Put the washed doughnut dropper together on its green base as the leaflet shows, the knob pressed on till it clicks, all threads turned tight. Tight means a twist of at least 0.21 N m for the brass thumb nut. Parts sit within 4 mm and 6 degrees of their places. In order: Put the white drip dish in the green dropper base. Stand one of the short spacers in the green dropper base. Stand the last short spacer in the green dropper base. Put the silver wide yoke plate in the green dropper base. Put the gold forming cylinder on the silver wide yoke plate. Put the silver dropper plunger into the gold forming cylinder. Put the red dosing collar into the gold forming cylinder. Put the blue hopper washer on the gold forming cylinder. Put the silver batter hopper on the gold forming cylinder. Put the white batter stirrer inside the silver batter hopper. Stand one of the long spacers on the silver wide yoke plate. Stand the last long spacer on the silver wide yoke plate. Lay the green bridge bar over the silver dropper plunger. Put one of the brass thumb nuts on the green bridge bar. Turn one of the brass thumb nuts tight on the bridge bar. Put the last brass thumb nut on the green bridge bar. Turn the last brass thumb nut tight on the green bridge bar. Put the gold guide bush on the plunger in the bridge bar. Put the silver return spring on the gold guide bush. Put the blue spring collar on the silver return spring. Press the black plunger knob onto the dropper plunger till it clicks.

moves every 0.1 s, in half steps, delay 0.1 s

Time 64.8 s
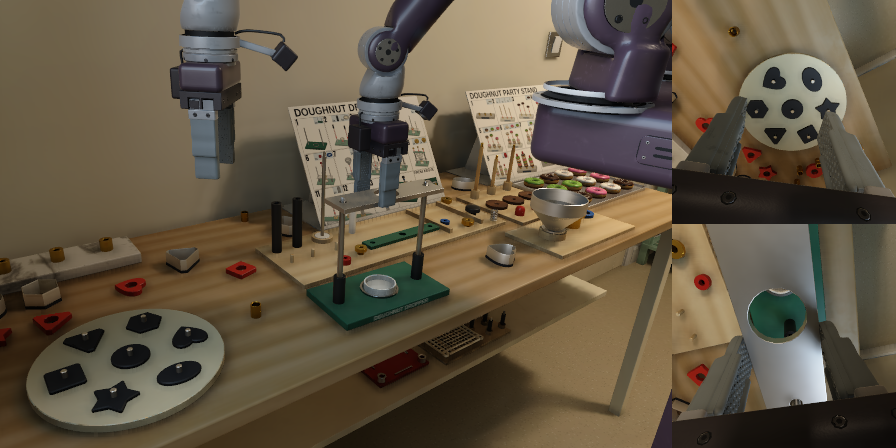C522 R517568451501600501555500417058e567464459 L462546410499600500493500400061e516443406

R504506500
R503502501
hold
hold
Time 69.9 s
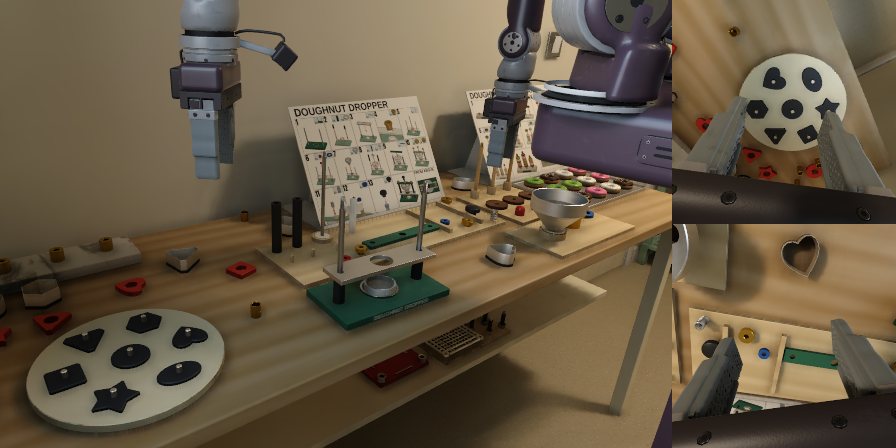C522 R590567511500600500442500419076e595441504 L462546410499600500493500400061e516444406

R612522553500566500500
R611524552502570499500
R611522554502570499500
R611522554502570499500
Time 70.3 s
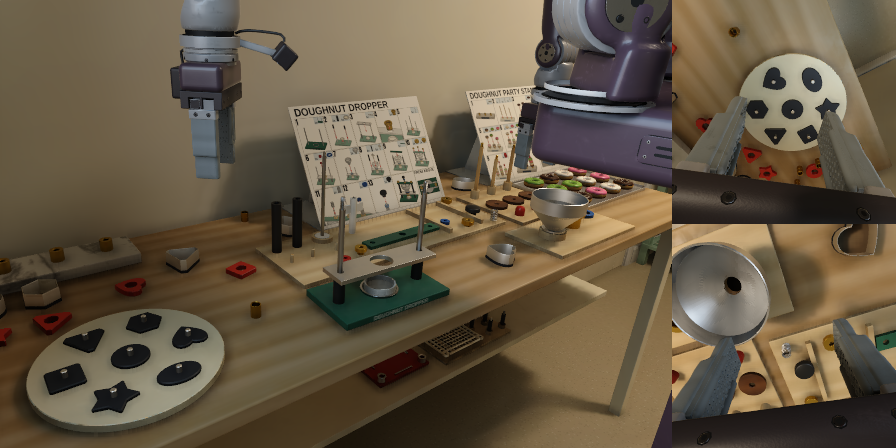C522 R613573524499600499409499458079e612446522 L462546410499600500493500400061e516444406

R611522554502568499500
R610522553501566497500
R603530550501558497500
R588540545501548497500
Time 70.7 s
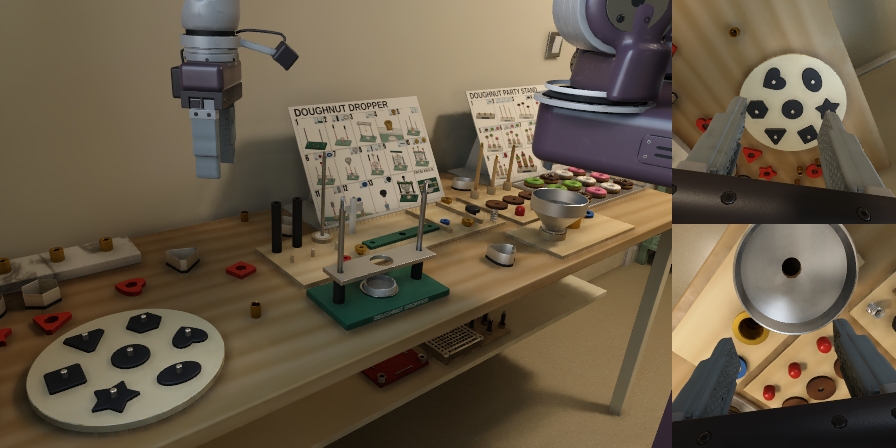C522 R637578536499600499400499507079e635451533 L462546410499600500493500400061e516444406

R559556532501532497500
R532566518502518499500e530568549 Le500502500
R513560506e516560542
R504546500e504548521
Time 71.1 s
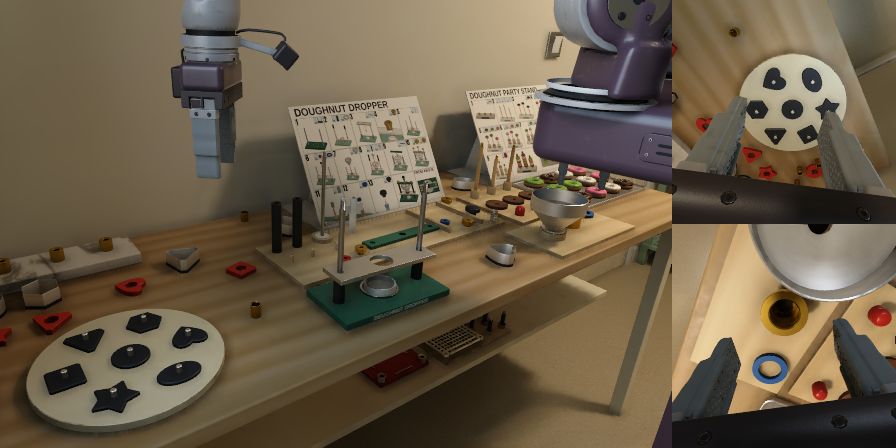C522 R648590542499600499404499527079e648463541 L462546410499600500493500400061e516444406

R501522497e498526508
R501504497e499508503
Re498502501
hold
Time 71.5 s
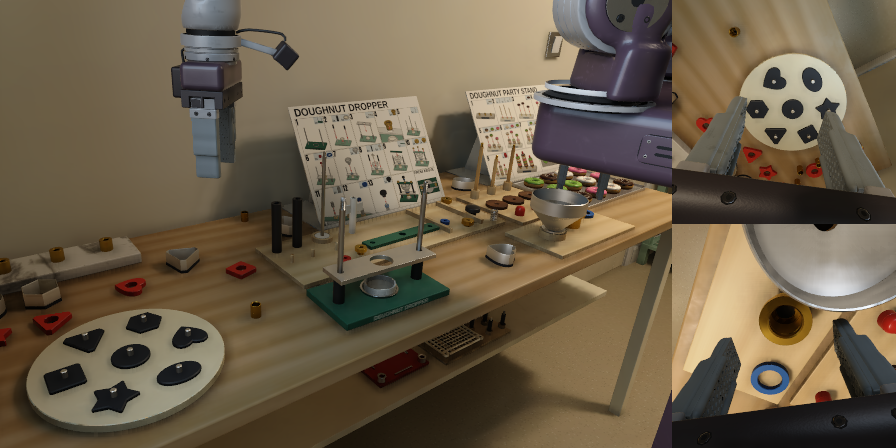C522 R648595542499600500404499527079e649469544 L462546410498600500493500400061e516444406

R502502499500500500494
R500520500
R499536498
R499540498502498499497
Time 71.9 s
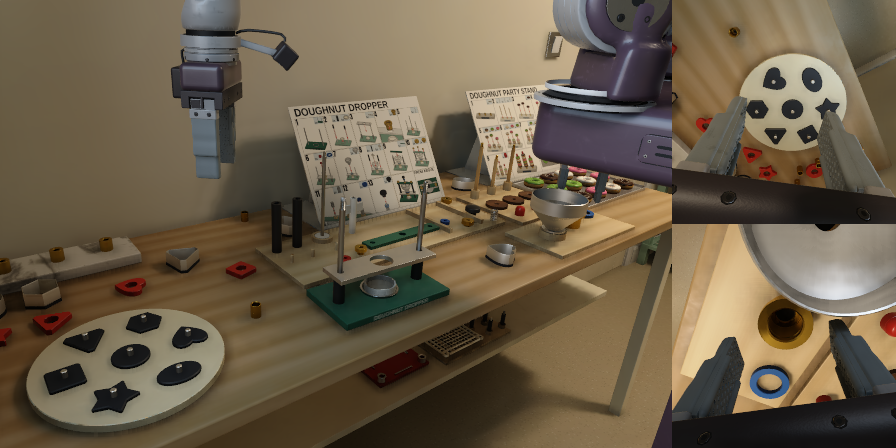C522 R648598542499600499404500527073e649471545 L462546410499600500493500400061e516444406

R499536498
R499528498
R502518499
R502508499
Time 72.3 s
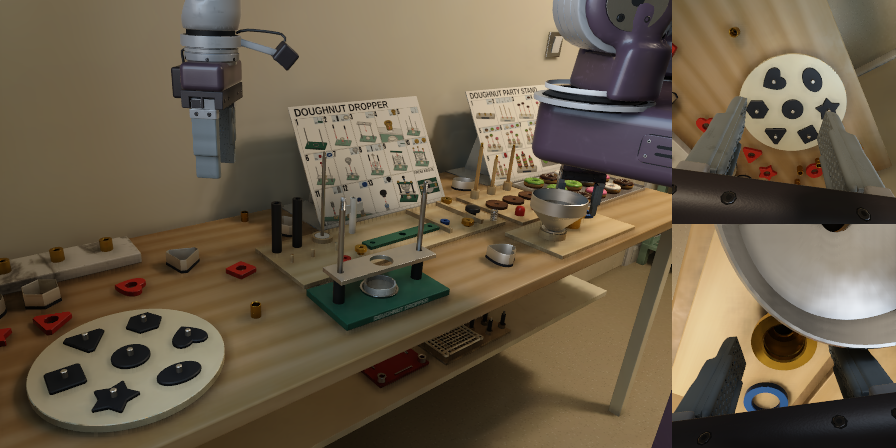C522 R647606542500600500404500526070e648479547 L462546410498600500493500400061e516444406

hold
hold
R502498499500500500475
hold
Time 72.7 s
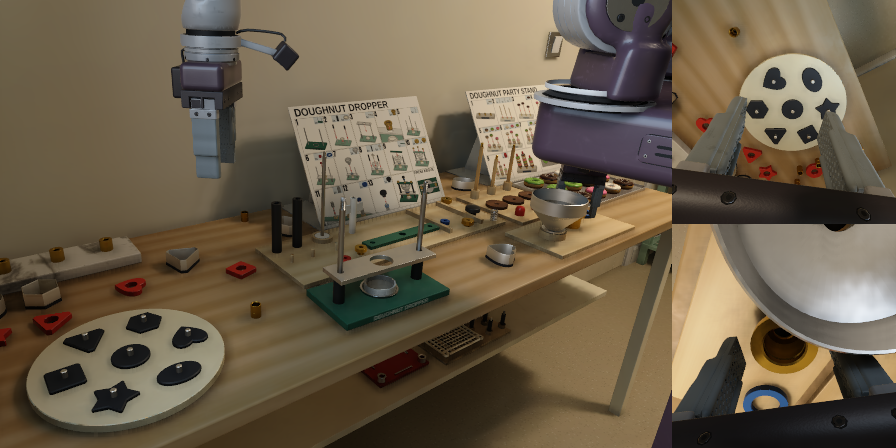C522 R647606542500600500404500526067e648481547 L462546410498600500493500400061e516444406

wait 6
R501498497
hold
hold
R501476497
R501448497
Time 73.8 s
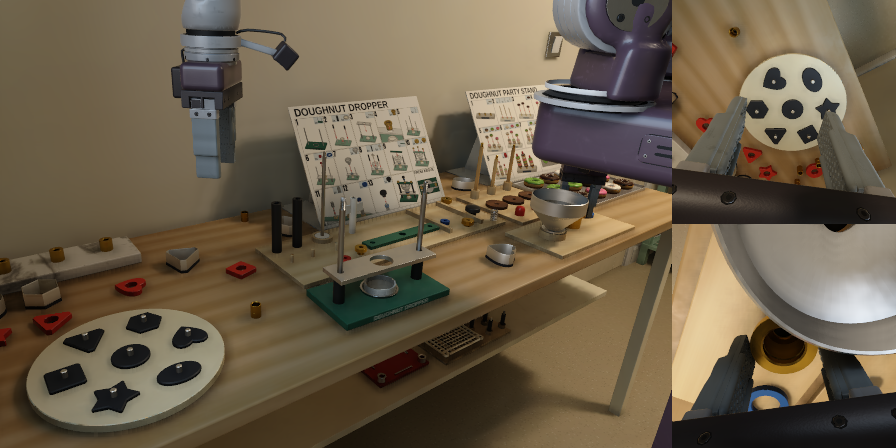C522 R647606542500600500404500526053e648481547 L462546410498600500493500400061e516444406

R501418497
R501394497
R501382497
R502378499
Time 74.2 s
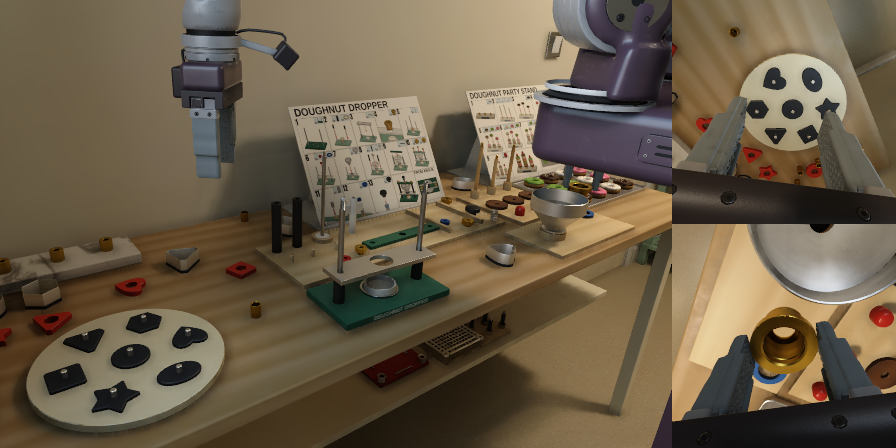C522 R647586542500600501404500526053e648464542 L462546410498600500493500400061e516444406

R502376499
R501376497
R495380496498498501500
R486388492498494501500
